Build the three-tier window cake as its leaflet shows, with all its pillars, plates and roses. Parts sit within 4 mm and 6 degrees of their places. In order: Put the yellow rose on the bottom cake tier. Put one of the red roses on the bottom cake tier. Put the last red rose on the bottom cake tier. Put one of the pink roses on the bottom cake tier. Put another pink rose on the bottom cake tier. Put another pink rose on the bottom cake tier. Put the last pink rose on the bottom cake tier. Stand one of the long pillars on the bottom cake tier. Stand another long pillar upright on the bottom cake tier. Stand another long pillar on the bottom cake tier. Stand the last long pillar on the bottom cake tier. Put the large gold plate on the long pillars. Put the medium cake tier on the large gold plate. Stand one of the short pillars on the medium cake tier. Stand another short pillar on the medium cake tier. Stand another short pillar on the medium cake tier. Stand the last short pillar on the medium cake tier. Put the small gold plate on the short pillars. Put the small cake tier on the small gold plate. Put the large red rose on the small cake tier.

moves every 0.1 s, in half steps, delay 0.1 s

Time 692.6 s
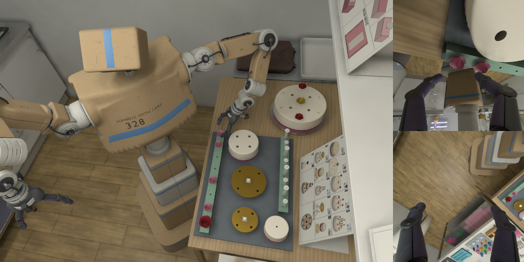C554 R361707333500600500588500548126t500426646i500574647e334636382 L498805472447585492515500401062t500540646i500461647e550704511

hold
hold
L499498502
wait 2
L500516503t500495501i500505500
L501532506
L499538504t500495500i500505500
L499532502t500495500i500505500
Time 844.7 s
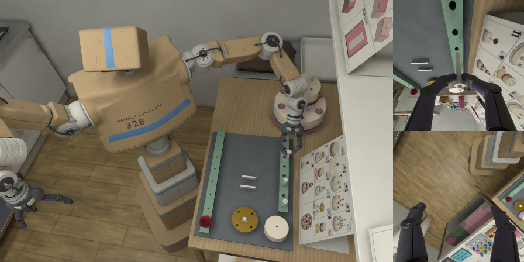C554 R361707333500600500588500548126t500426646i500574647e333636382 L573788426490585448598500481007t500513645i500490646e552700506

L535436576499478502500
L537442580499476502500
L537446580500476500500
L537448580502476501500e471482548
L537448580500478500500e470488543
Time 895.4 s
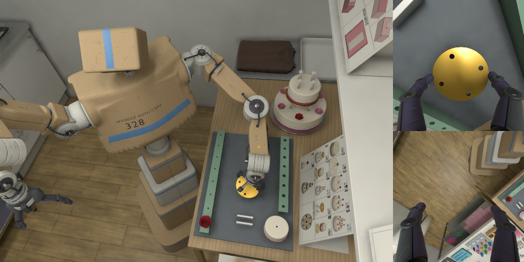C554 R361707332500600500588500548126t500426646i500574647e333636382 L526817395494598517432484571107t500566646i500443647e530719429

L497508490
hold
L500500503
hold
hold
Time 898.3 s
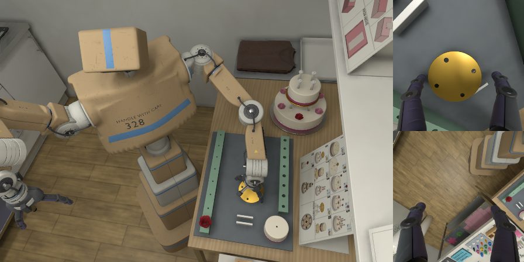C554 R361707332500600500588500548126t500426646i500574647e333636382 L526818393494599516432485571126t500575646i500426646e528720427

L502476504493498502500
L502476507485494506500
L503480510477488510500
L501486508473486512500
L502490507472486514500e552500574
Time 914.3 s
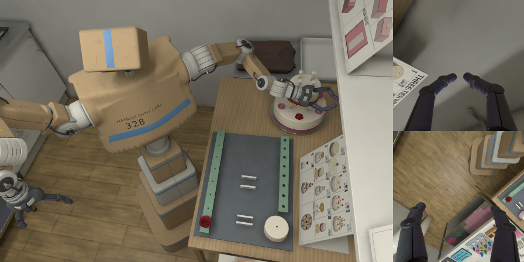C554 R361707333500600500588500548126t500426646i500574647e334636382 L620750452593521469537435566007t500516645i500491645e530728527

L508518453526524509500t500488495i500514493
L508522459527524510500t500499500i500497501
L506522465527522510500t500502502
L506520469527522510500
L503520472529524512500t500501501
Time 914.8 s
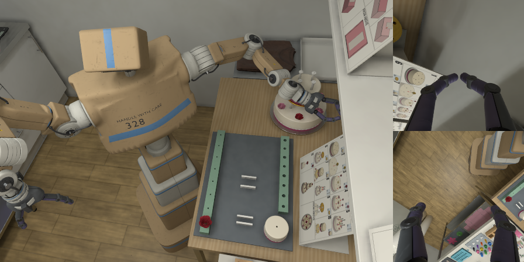C554 R361707333500600500588500548126t500426646i500574647e333636382 L622757441582538458554425539006t500512646i500490646e539719522

L501520478529522512500
L500520487527522510500
L499516492526522512500
L497514498528522513500
L495512504528522513500
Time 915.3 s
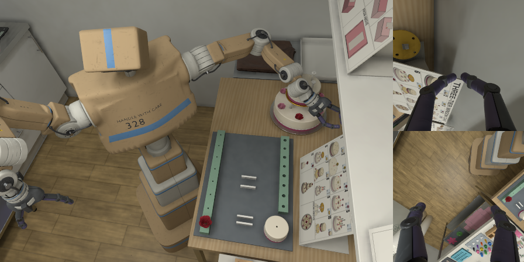C554 R361707333500600500588500548126t500426646i500574647e333636382 L623764437568558455567426506007t500512646i500489646e546708516

L493514510526520515500
L489514514526522515500
L486512519525522516500
L482514524524522518500
L479516524521522518500
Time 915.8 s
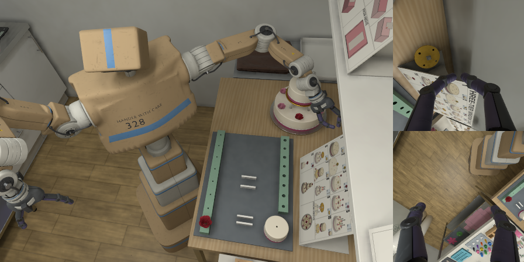C554 R361707333500600500588500548126t500426646i500574647e333636382 L619770442547578459575440473007t500512646i500488646e550700511

L475522524520522520500
L476530509516518519500
L480536497510512517500
L490528490504506511500
L496516489
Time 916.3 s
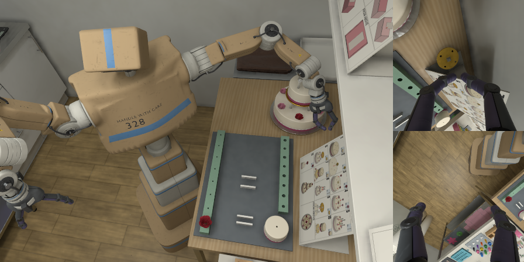C554 R361707333500600500588500548126t500426646i500574647e333636382 L615778442531587462578454458007t500512646i500489646e554692501

L496506495499500502500
hold
hold
L497496500
hold
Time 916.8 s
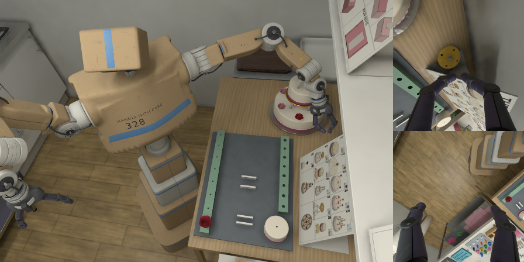C554 R361707333500600500588500548126t500426646i500574647e333636382 L615780441530587462579454459007t500512646i500489646e554692499

hold
R496506502 L497502500
R496518502e503516500 L496514502e500510493
R497532500e507532500 L496528502e502522491
R497542500e504544498 L499540502e501532488
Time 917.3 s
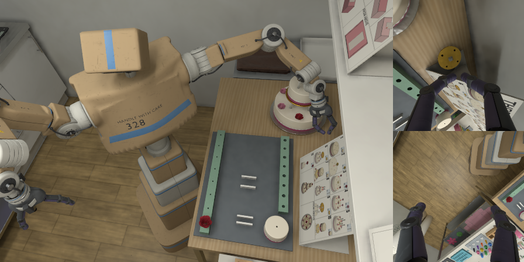C554 R361711333500600500588500548126t500426646i500574647e333640382 L615784441530587462579455459007t500512646i500489646e554694498

R497550500e498546496 L500548500e504536485
R496546502e498542496 L497544500e503536490
R496540502e501540496 L496538502e500534493
R496538502e502540497 L496536502e502534494
R499540502e504540498 L497536500e502536494
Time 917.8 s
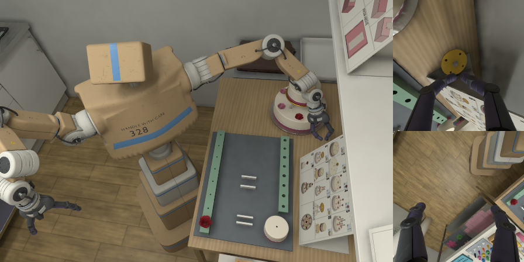C554 R361724333500600500588500548126t500426646i500574647e332652381 L615797441530587462579454459007t500512646i500489646e555704496

R497538500e504540498 L497534500e502536494
R497538500e504542498 L496536502e501536496
R496538502e504542498 L497536500e501538496
R496542502e502542497 L497538500e502540494
R496542502e502542497 L497538500e502538494
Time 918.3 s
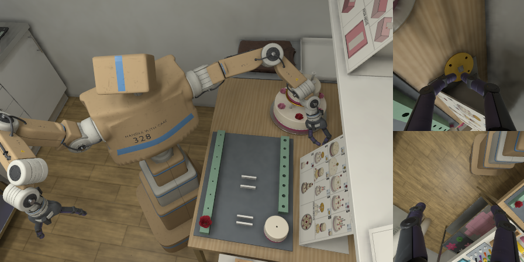C554 R361736333500600500588500548126t500426646i500574647e332663382 L615809441530587462579454459007t500512646i500489646e555714495

R497538500e504540498 L497534500e501536496
R497530500e509538502 L496528502e500534500
R498518503e510526503 L498514503e500524500
R498506503
L497496500
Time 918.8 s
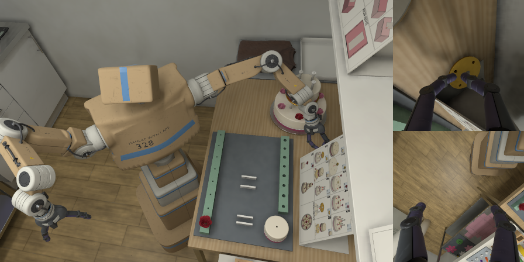C554 R361742333500600500588500548126t500426646i500574647e333671383 L615815441531587462579454459007t500512646i500489646e555721496

hold
hold
hold
L498496499
L501498496
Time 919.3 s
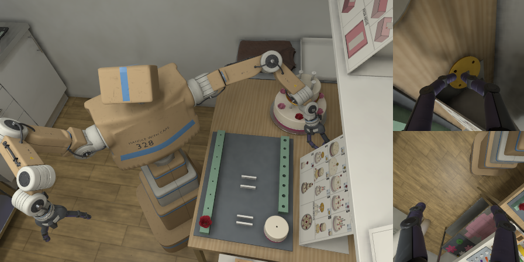C554 R361742333500600500588500548126t500426646i500574647e333671382 L615815441531587462579454459007t500512646i500489646e555721495

L503500490
L505502486502502501500
L508504483504502505500
L508508483506502509500
L506512485506504509500
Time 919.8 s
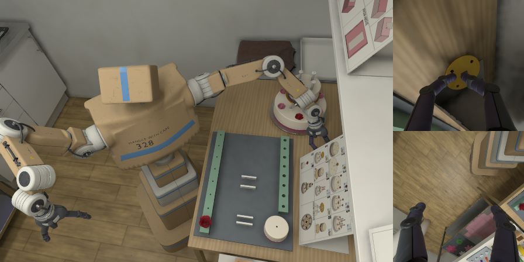C554 R361742333500600500588500548126t500426646i500574647e333671382 L617817437526589464580459456007t500512646i500489646e556722486

L504516488505504506500
L500518493502502504500
L498516496e501510476
L498510499e498500476
L497504500e501500476
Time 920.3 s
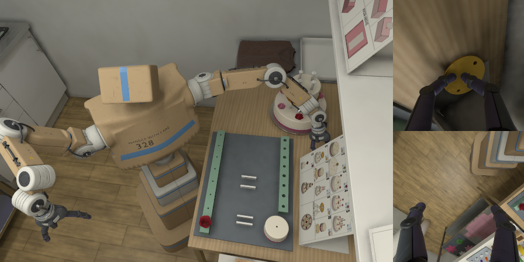C554 R361742333500600500588500548126t500426646i500574647e333671382 L618822435522591465581463454007t500512646i500489646e557725478

L496500502500500500500e500500483
Li500498501e500500490
L496498505
L494498508i500497501
L492498514
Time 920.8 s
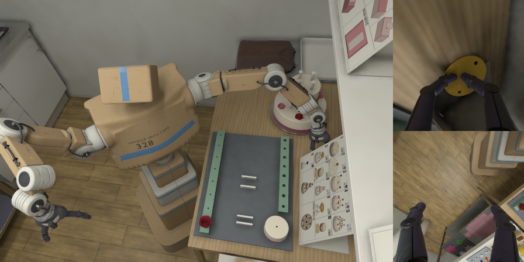C554 R361742333500600500588500548126t500426646i500574647e333671382 L617822435522591465581463454005t500512646i500490646e557724476

L490498517i500496502
L487496520i500496502
L486496522
L484498521503500500500i500496501
L484498521i500496501
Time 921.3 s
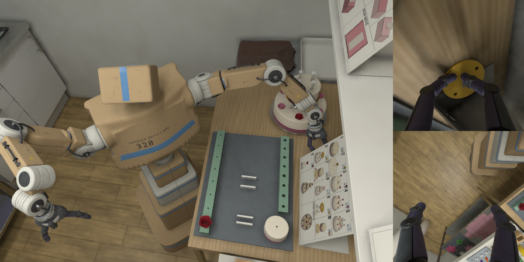C554 R361742333500600500588500548126t500426646i500574647e333671382 L614823441523591467581463454007t500512646i500489646e557721481

L484498521507498498500
L484498521512496497500
L484498521518496496500
L484498521522496494500
L484498521525496494500i500496502
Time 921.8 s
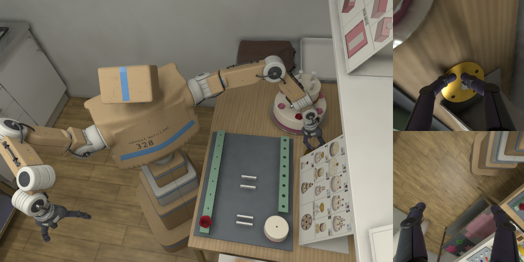C554 R361742333500600500588500548126t500426646i500574647e333671382 L611823446526594478581466452007t500512646i500488646e556716479

L484498518525496494500
L484500518525494494500
L484500521522494494500
L484500521521496496500
L484500521518496496500
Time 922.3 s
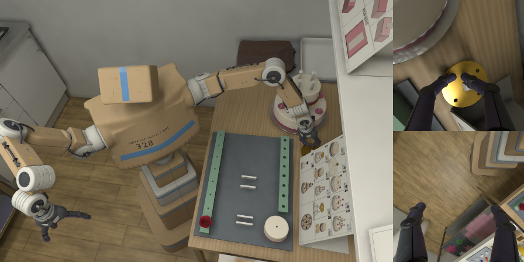C554 R361742333500600500588500548126t500426646i500574647e333671382 L607823452532595500581472449007t500512646i500489647e554712470

L486500519514496495500i500495501
L488500519510498497500
L492500514
L494500508
L496498505
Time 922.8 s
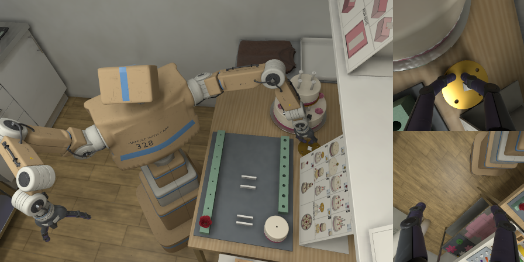C554 R361742333500600500588500548126t500426646i500574647e333671382 L605823456534594508582475448008t500512646i500488646e554711467

L498498503
L499496502
L499490502
L498482499
L500474497i500500501
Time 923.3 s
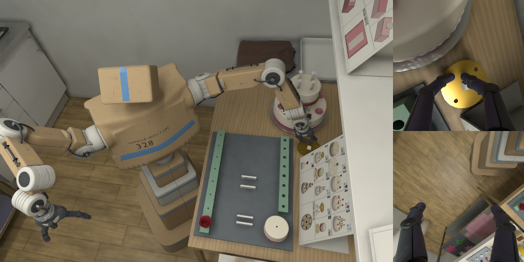C554 R361742333500600500588500548126t500426646i500574647e333671382 L605822456534594508582475448011t500512646i500484648e553710468

L502468494498496506500i500503499
L503468492495490514500
L504474491493486520500i500503499
L506482489492482524500
L507486488491480526500
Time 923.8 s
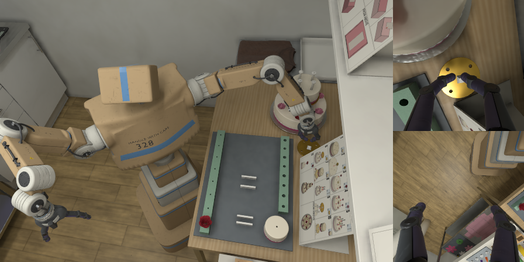C554 R361742333500600500588500548126t500426646i500574647e333671382 L606815453520598506589484458008t500512646i500488647e553708469

L508488486491482526500
L508488483492484524500
L508492483493486520500
L505494486494492511500
L502496494496498505500
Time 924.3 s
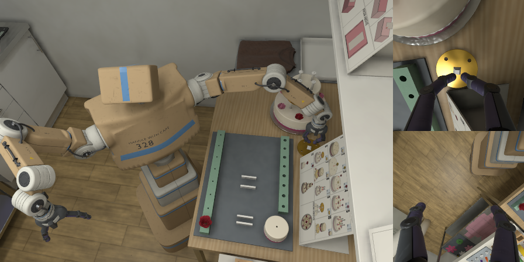C554 R361742333500600500588500548126t500426646i500574647e333671382 L608814449501600500596499471008t500512646i500488647e555717466

L498496496
hold
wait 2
Lt500503501i500497501
Lt500518505i500482504
Lt500536506i500460505
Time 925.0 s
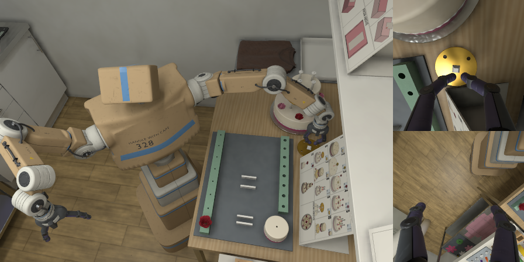C554 R361742333500600500588500548126t500426646i500574647e333671382 L608814448500600500596500471012t500515647i500486647e555718465

Lt500546501i500449500
Lt500542495i500458496
Li500474494
hold
Lt500505498
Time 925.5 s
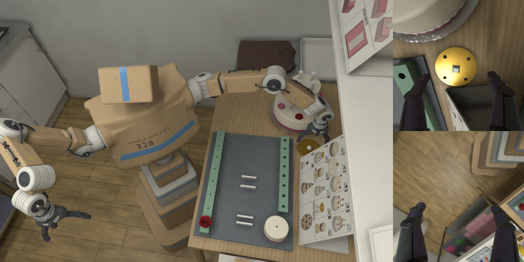C554 R361742333500600500588500548126t500426646i500574647e333671382 L608814448500600500596500471126t500572647i500429648e555717466

hold
Lt500501500
Lt500487500i500512500
L496498502500502500500
L493500502500508500500t500489499i500511499
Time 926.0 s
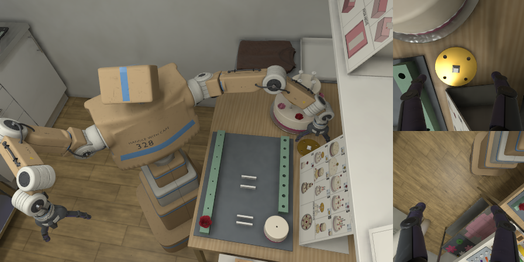C554 R361742333500600500588500548126t500426646i500574647e333671382 L608814448500600500596500471117t500567647i500434647e555718465

L490502503500518500500t500493499i500510499
L490502500501520498500t500494500i500512500
L493500500501512498500t500495500i500513500
L494498501500506500500t500494500i500513497
Lt500493500i500512492
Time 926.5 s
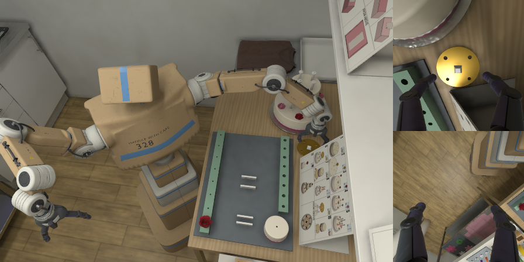C554 R361742333500600500588500548126t500426646i500574647e333671382 L607815448500600500591500459087t500555646i500452646e555717465

Lt500492500i500514485
Lt500492499i500512488
Lt500492495i500511493
Lt500491491i500503497
Lt500490488i500505499
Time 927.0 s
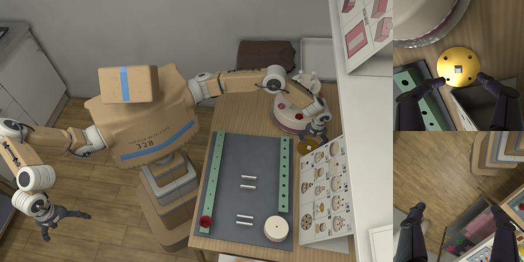C554 R361742333500600500588500548126t500426646i500574647e333671382 L607815448500600500591500459053t500542643i500472631e555717465

Lt500489489
Lt500491493
Lt500493497e502510507
Lt500502503i500502499
Lt500502503i500507497e504516505
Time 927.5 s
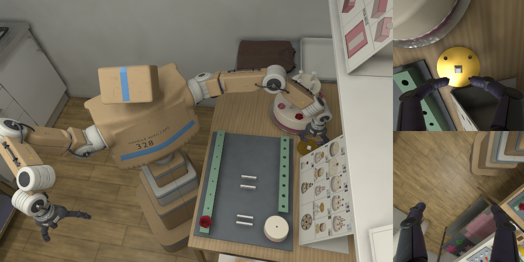C554 R361742333500600500588500548126t500426646i500574647e333671382 L607815448500600500591500459035t500527630i500476631e555718467

Lt500497499i500499500e507526508
Li500498501
hold
hold
hold
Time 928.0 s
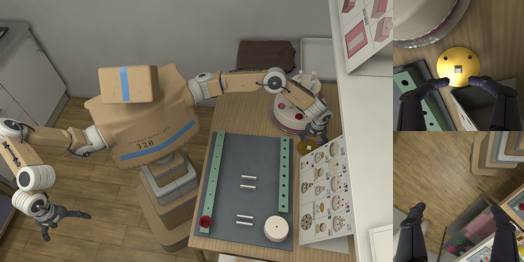C554 R361742333500600500588500548126t500426646i500574647e333671382 L607815449500600500591500459033t500525630i500476630e556721468

R496500502 L497494500
R496506502e504508495 Le500508497
R497516500e504518495 Le500510500
R497524500e505526496 Le500512500
R497528500e505530496 Le498512499
R497532500e505534496 Le498514499
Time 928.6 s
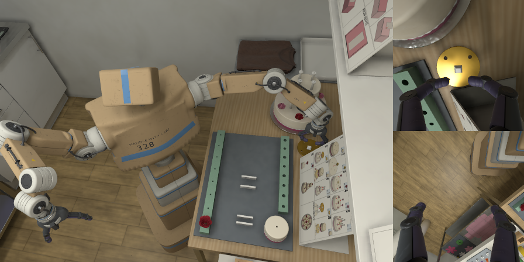C554 R361747333500600500588500548126t500426646i500574647e333676382 L607815448500600500591500459033t500525630i500476630e556723469

R498534503e505536496 Le497516498
R498534503e504536498 Le497516498
R497528500e505530496 Le498514496
R497522500e504524495 L497496500e498514496
R498516503e502516497 L497498500
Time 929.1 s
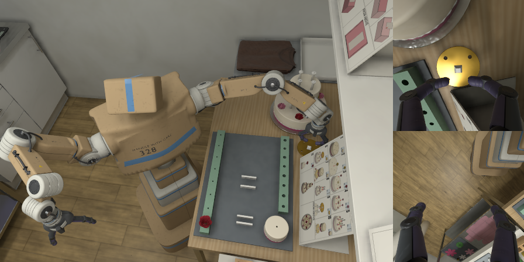C554 R361756333500600500588500548126t500426646i500574647e333685382 L607815448500600500591500459033t500525630i500476630e555726469

Re502508497
hold
R497498500
hold
hold
L498500503
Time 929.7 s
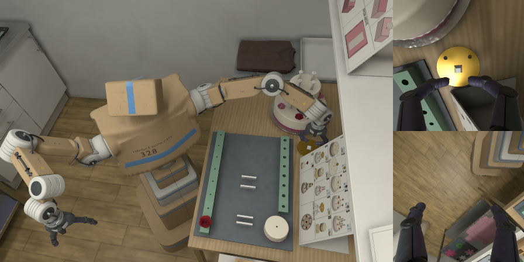C554 R361757333500600500588500548126t500426646i500574647e333686382 L607815448500600500591500459033t500525630i500476630e555727469

L498504503
L497508500
L497512500
L497516500498498499500
L497518500
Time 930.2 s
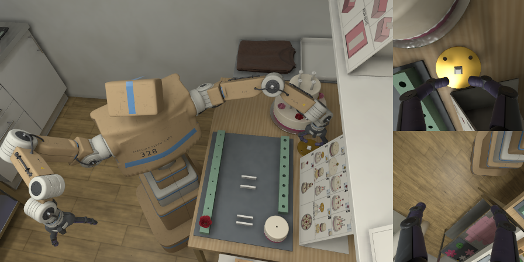C554 R361757333500600500588500548126t500426646i500574647e333686382 L607818448500600500591500459033t500525630i500476630e555729469

L496520502
L496520502500500500500
L497520500
L499518502
L497516500
